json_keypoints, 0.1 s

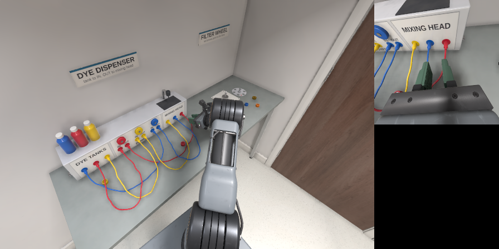R 569 -348 84, 88 26 -41, 28 -96 0, 24. Base. Camera 5 116 747, 57 -43 -70, -60 -80 0
{"arm": {"points": [463.7, -378.4, 133.8, 562.5, -326.6, 84.4, 574.9, -369.0, 84.4]}, "base": [0.0, 0.0, 0.000]}

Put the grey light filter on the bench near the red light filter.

{"arm": {"points": [433.0, -443.1, 142.4, 512.9, -370.3, 81.8, 540.5, -426.0, 83.1]}, "base": [-0.1, 0.0, 0.000]}
